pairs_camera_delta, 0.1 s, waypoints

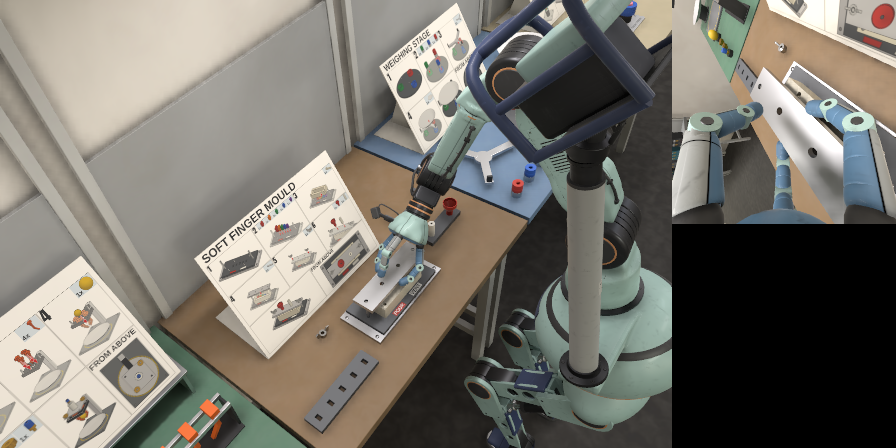R 123 115 1318, -43 90 8, 47 15 87, 57, tips 0 -35 146, 33 17 147, -33 17 147. Base. Camera 1146, -12 -67 -73

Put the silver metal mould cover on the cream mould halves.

position x=+1 y=+1 z=+2 rotation rx=+0.1 ry=+0.1 rz=-0.4 grip=-1 thumb thumb_x=+0 thumb_y=-17 thumb_z=+0 index index_x=-20 index_y=+7 index_z=-8 middle middle_x=+21 middle_y=+5 middle_z=-8 | base forward=+0 left=+1 turn_left=+0.0
